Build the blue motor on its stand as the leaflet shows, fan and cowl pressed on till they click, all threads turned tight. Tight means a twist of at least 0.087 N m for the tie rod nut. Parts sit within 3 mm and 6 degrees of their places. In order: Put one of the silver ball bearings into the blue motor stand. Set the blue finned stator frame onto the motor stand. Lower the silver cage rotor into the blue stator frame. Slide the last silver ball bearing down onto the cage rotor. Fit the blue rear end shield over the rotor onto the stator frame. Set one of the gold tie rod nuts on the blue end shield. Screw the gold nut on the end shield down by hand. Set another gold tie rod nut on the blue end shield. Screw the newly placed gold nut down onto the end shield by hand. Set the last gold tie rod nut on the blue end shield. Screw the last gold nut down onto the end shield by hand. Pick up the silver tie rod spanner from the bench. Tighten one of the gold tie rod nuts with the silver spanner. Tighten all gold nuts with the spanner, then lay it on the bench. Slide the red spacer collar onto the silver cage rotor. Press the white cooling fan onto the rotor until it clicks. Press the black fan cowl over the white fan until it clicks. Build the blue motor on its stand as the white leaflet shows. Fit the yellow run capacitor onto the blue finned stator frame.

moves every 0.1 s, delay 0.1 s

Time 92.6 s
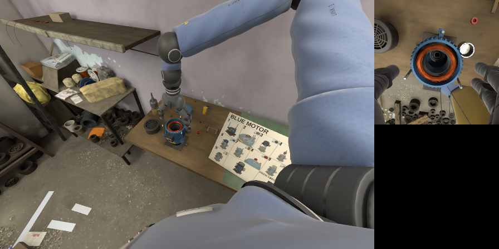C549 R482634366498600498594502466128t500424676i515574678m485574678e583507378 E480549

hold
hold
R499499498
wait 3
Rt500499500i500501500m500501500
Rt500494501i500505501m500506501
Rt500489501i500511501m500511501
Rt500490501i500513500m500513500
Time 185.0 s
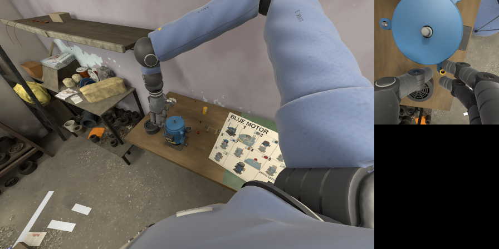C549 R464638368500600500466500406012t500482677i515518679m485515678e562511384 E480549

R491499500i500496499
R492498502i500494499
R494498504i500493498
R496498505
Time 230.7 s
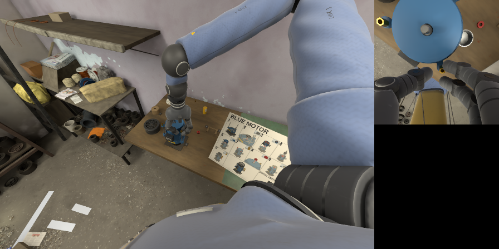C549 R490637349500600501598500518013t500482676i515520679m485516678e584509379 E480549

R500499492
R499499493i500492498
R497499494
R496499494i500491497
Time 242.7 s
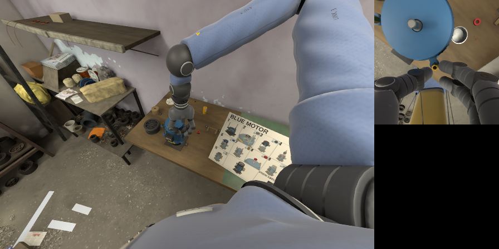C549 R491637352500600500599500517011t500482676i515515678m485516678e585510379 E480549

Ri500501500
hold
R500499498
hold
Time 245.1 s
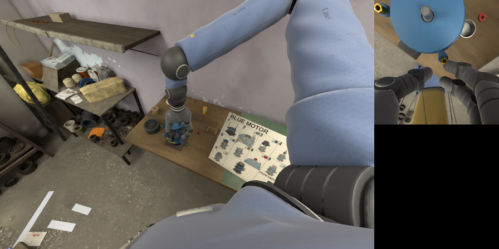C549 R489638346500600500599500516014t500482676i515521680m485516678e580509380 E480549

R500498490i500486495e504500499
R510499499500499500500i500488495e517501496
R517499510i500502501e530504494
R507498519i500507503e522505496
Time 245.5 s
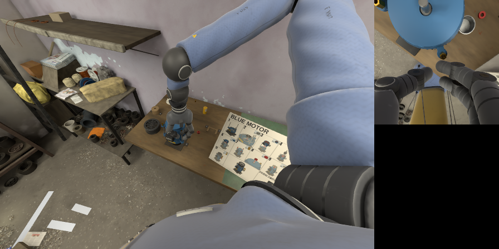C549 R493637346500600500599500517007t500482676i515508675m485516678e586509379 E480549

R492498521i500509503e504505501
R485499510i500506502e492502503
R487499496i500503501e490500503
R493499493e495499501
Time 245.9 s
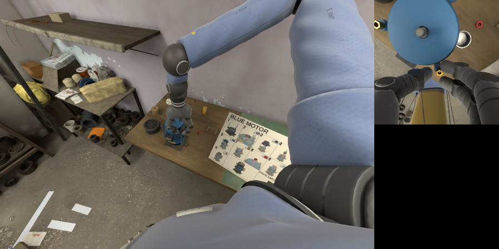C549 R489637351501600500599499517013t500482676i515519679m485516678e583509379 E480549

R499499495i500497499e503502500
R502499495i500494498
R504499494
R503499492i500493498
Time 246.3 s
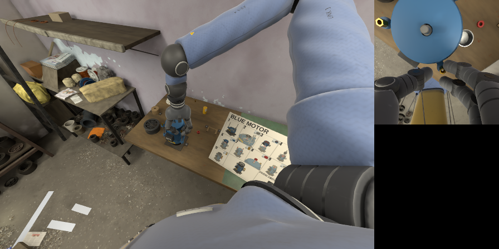C549 R490637350500600500598500517013t500482676i515520679m485516678e583509379 E480549

R501499492i500493498
R499499493i500492497
R498499493i500491497
R497499492i500490497
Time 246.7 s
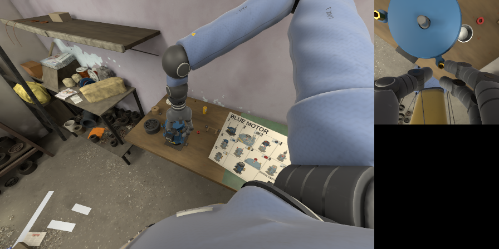C549 R490637348501600500599499517014t500482676i515521679m485516678e583509379 E480549

R496498492
R494498494i500488496
R493499495i500487496
R495499492
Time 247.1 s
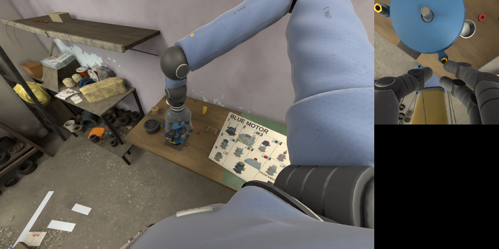C549 R489637346501600500599499517014t500482676i515521679m485516678e580509380 E480549

R500499490i500486495
R510499498i500487495
R517499510i500501500e531504494
R507498519i500507503e522503496
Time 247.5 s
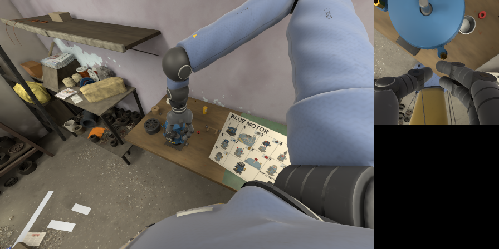C549 R493637346500600500599500517007t500482676i515508675m485516678e586509379 E480549

R493498522i500509503e505503500
R489499514i500507502
Ri500503501
hold
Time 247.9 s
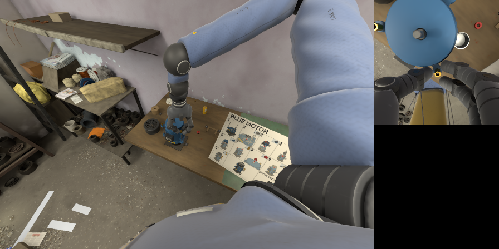C549 R491637352500600500599500517012t500482676i515517678m485516678e585510379 E480549

Ri500499500
hold
hold
R495499495
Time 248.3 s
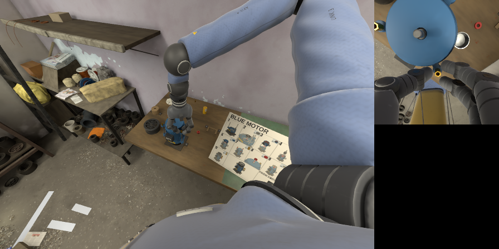C549 R491637352500600500599500517011t500482676i515516678m485516678e585510379 E480549

R492498491
R493498492
R497499495
R501499495
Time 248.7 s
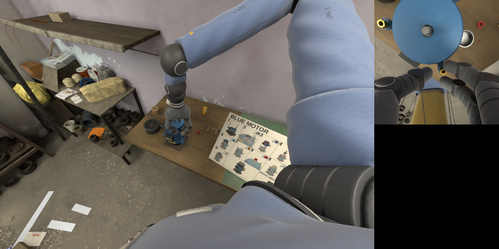C549 R489637350501600500599499517013t500482676i515521679m485516678e583509379 E480549

R503499494i500494498
R503499492i500493498
R501499492i500492498
R499499493
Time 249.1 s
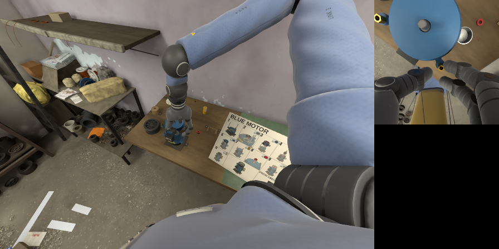C549 R490637349500600500599500517013t500482676i515520679m485516678e583509379 E480549

R498499494i500491497
R497499493i500490496
R496499493500500501500i500488496
R494498495i500487496
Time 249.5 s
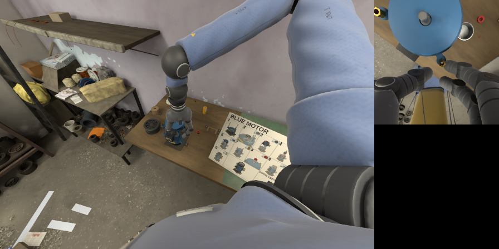C549 R490637346500600500599500517014t500482676i515521679m485516678e582509379 E480549

R493498496i500486495
R495499492i500485495
R500499490e502499499
R510499498i500485495
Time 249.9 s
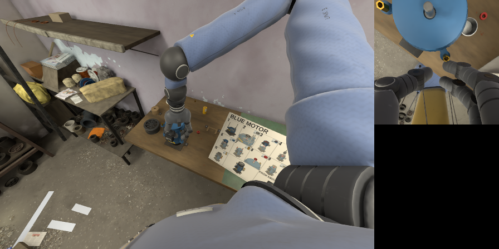C549 R489637344500600500599500517009t500482676i515511676m485516678e580509380 E480549

R517498509i500499500
R507498519i500507502
R492498522i500510503
R485499510i500508502
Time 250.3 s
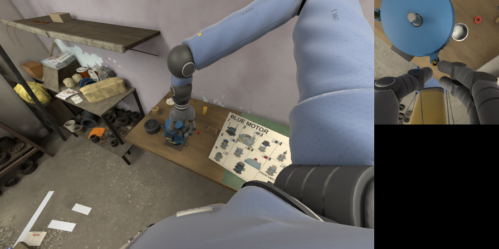C549 R491637351499600500599501517010t500482676i515513677m485516678e586511379 E480549

R487499496i500504501
R493499492i500501501e494498500
hold
R502499494i500495499
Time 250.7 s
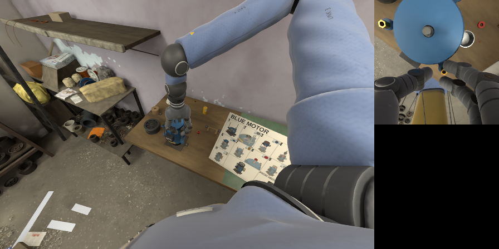C549 R489637350500600500599500517013t500482676i515520679m485516678e583509379 E480549

R504499494
R503499493i500494498
R501499492i500493498
R499499493i500492498
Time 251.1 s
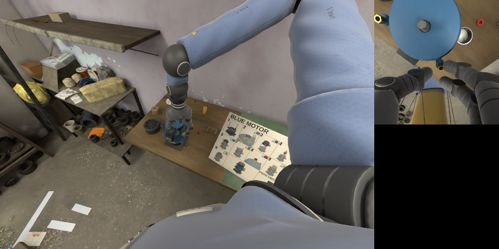C549 R490637349500600500599500517013t500482676i515520679m485516678e584509379 E480549

R498499493i500491498
R497499493
R496499494i500489497
R494499494i500487496
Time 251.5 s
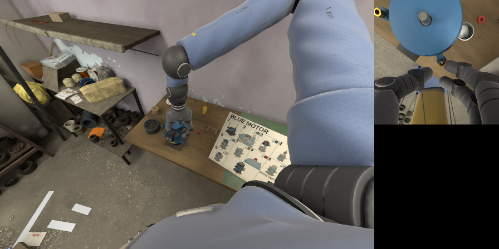C549 R490637347500600500599500517014t500482676i515522680m485516678e582509379 E480549

R493499494i500486495
R495498491i500485495
R500498490i500484494
R510499498i500486494
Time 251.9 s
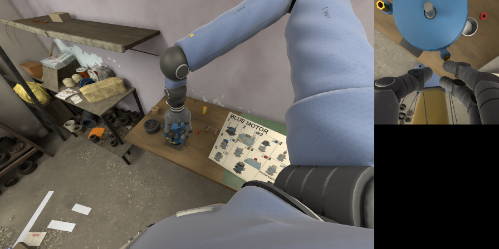C549 R489637344500600500599500517009t500482676i515511676m485516678e581509380 E480549

R518499510i500499500
R508499519i500507503e522504496
R492498521i500510504e503501500
R485499510i500508502e490499502
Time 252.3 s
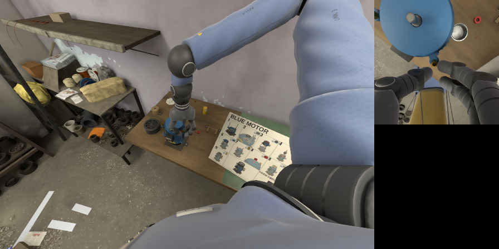C549 R491637351499600500599501517010t500482676i515513677m485516678e586510379 E480549

R487499496i500504501e489499502
R493498492i500501500e495501501
hold
R503499495i500495499
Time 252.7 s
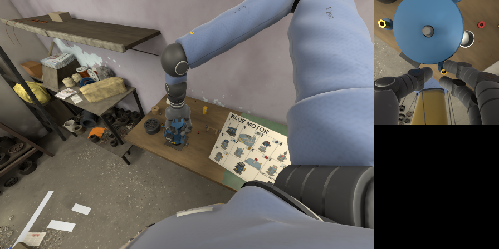C549 R489637350500600500599500517014t500482676i515521679m485516678e583509379 E480549

R504499494i500494498
R502499493i500493498
R500499493i500493498
R499499493i500492498
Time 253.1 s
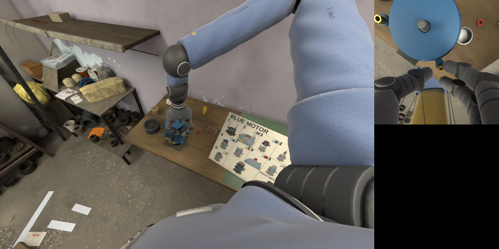C549 R490637349500600500599500517013t500482676i515520679m485516678e584509379 E480549

R499499493i500491498
R497499492i500490497
R496498493i500489497
R494498494i500488496
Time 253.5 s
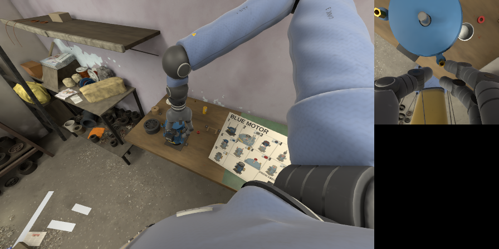C549 R490637347500600500599500517014t500482676i515521680m485516678e582509379 E480549

R493499495i500486495
R496499491i500485495
R500499489i500484494
R510499498i500486495
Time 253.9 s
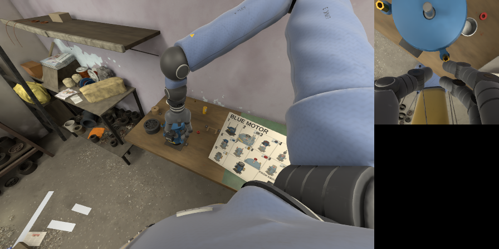C549 R489637344500600500599500517009t500482676i515511676m485516678e581509380 E480549

R517499510i500499500
R508498519i500507503e521503495
R493498522i500510503
R489498514i500508502
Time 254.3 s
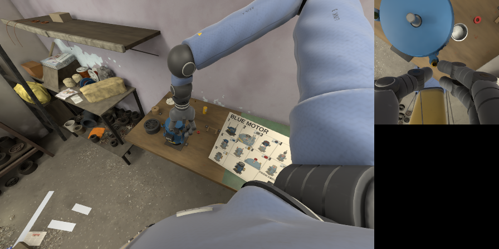C549 R491637351499600500599501517010t500482676i515513677m485516678e586510379 E480549

R494499504i500504501
hold
hold
Ri500499500
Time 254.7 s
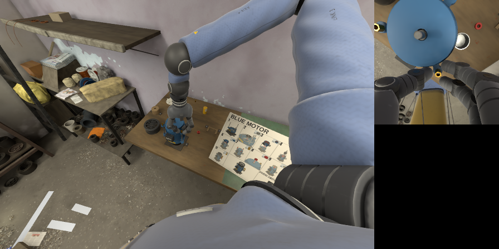C549 R491637352500600500599500517012t500482676i515517678m485516678e587510379 E480549

hold
R499495499500503500500t500494500i500506500m500507500
R499488499500508500500
R500481500500515500500
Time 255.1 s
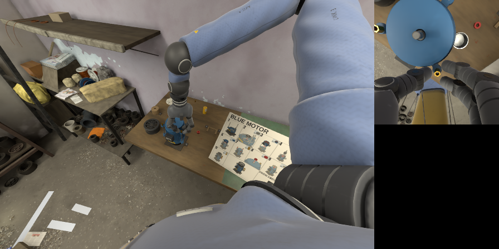C549 R491635352500600500599500512020t500478676i515520678m485520678e588509378 E480549

R502477503499522500500
R506478508499527500500e518491490
R509483515499531500500
R511490521499533500500
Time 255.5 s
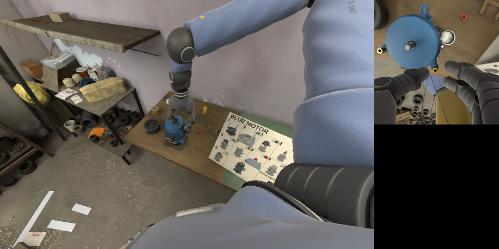C549 R493626357499600499596501472024t500476676i515523678m485522678e595505374 E480549

R515499527498533500500
R518505532499532500500e529514494
R520509534499532500500e528515494
R519510534500533501500e527517494
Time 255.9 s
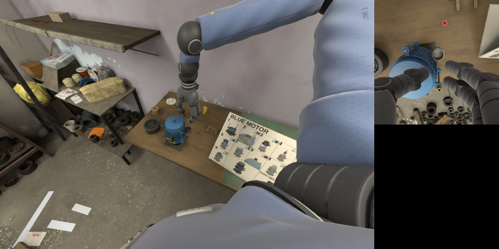C549 R501628370498600497571499430024t500476676i515523678m485522678e606510372 E480549

R520511535500533501500
R520511535500532501500
R520511535500533500500
R519511535501533500500e519514495
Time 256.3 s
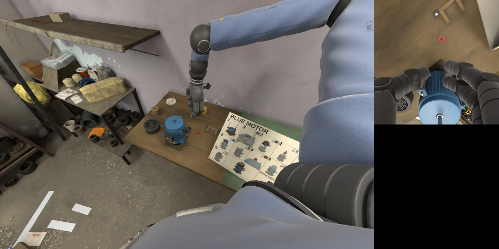C549 R510634386495600497528499404024t500476676i515523678m485522678e616519369 E480549

R518511535501532501500e516514495
R516511535501532501500e515514496
R514511536501533501500
R510510537501533501500
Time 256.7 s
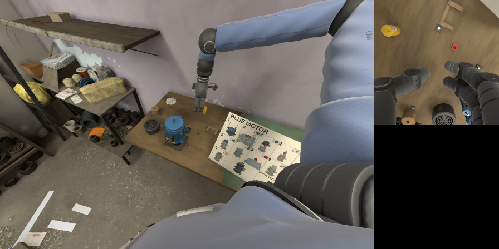C549 R518639403493600500478499403024t500476676i515523678m485522678e621524368 E480549

R505510538501532501500
R501511538502532501500e493511507
R498511539502533501500e489510509
R497510539502533501500e486509510
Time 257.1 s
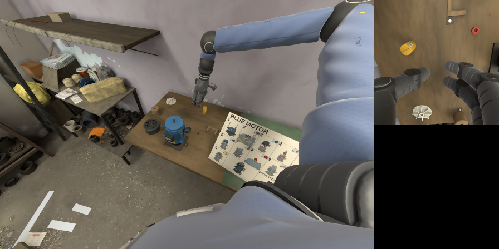C549 R520645420493600504433499425024t500476676i515523678m485522678e618529371 E480549

R496510540502532501500
R495511540502532501500
R495510541502533501500
R495510540502533500500
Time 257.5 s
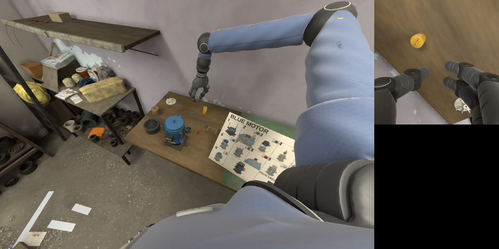C549 R519650439496600508406499467024t500476676i515523678m485522678e610533376 E480549

R495510539502532500500e473512514
R495511538503532500500e471512514
R495513537503533500500e469515514
R496514532502531500500e470517513
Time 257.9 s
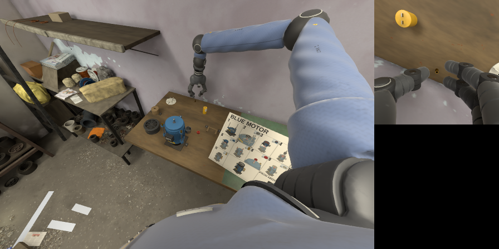C549 R517656457501599511401499517024t500476676i515523678m485522678e597538382 E480549

R496516524502527500500e474519511
R497514516502521499500e479515508
R498512507502515499500
R497507501502509500500
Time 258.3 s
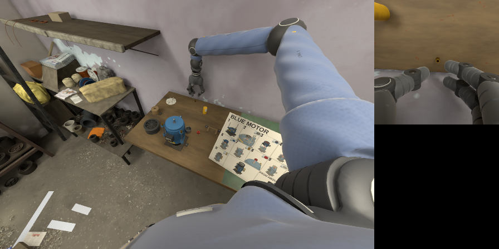C549 R517663465506599512412499548024t500476676i515523678m485522678e589544385 E480549

hold
hold
hold
hold
hold
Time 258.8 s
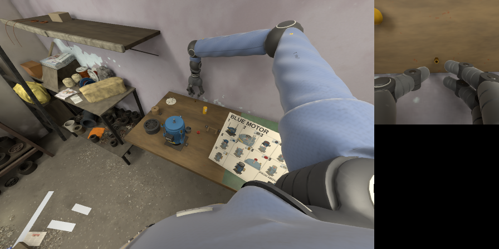C549 R517664465506599513414499551024t500476676i515523678m485522678e589545385 E480549

hold
R500498499
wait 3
R501505500500504500500i500499500
R503514502500507501500t500504499i500496499m500497499
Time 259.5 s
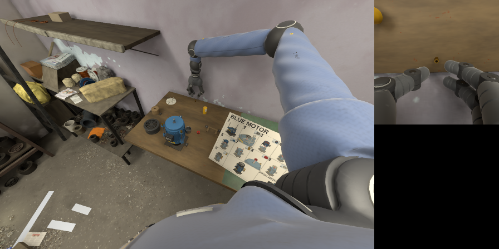C549 R517665465506599512415499553024t500476676i515523678m485522678e589546386 E480549

R505524503500509501500t500501500i500499500m500500501
R505528504500509501500t500504499i500497499m500497499
R502523502500506501500t500500501i500500501m500499501
R501515500t500501500i500498500m500498500
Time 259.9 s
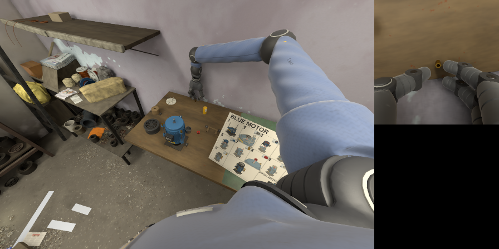C549 R519677467506599511422498562018t500479676i515520678m485520677e587553386 E480549

R499506499t500499501i500500501m500500501
hold
R500499498i500501500
hold
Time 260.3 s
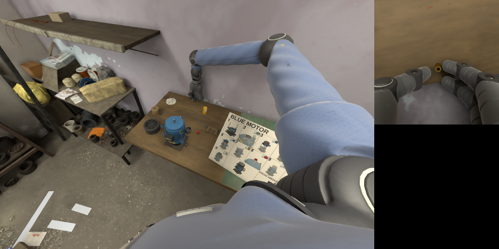C549 R519678467506599511422497562019t500478677i515520678m485520678e587555387 E480549

Rt500504500i500496500m500495500
R499499498t500505500m500494500
Rt500505500i500495500m500494500
Rt500505500i500495500m500494500
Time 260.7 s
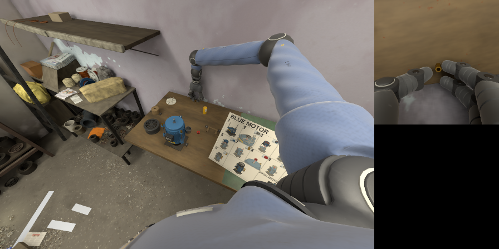C549 R519678467505599511422497562011t500483677i515517678m485515678e587555387 E480549

R500499498t500505500i500495500m500494500
Rt500505500i500495500m500494500
Rt500505500i500495500m500494500
Rt500501499i500498499m500498499
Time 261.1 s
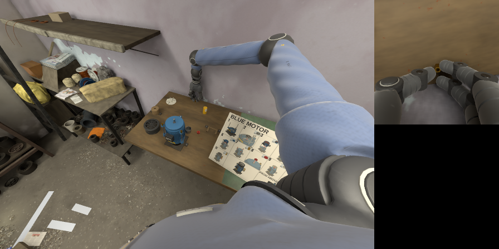C549 R519678467505599511422497562001t500488677i515514679m485509679e588555387 E480549

Rt500504498i500495498m500497498
Rt500507496i500493497m500495497
Rt500509496i500492497
Ri500491497m500496498
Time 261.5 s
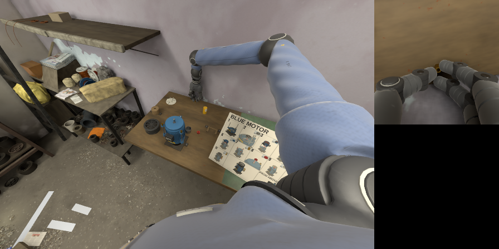C549 R519678467505599511422497562000t500490675i515514678m485504676e588555386 E480549

hold
hold
R500490498e496494501
R500481497500501500500
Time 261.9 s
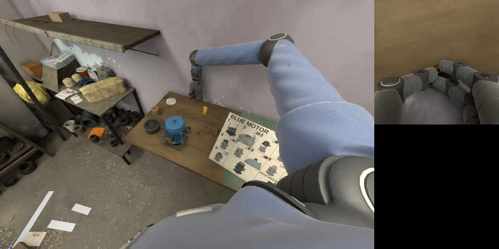C549 R519678467506599511422497562000t500490675i515514678m485504676e588554386 E480549

R497470491
R495467482499500501500
R490466471498500501500e509477495
R487472459498501501500e507474495
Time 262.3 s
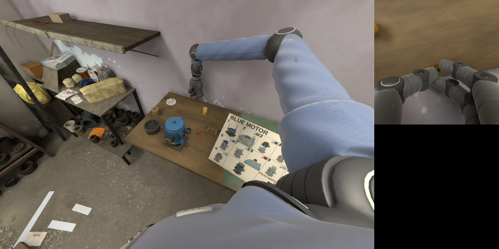C549 R517665460504599510423496563000t500490675i515514678m485504676e592546384 E480549

R485474454498501501500e511481494
R484475453498500502500e510479494
R484478452497500502500e504477495
R484477452e505481495
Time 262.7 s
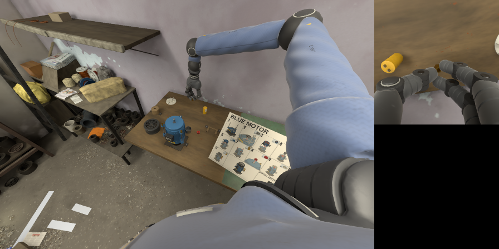C549 R510655440502600509423496564000t500490675i515514678m485504676e597534381 E480549

R484477453497501501500t500506498i500490496e506485495
R484476453497501502500e502477494
R484477452e501477494
R483477451497500501500e501485496
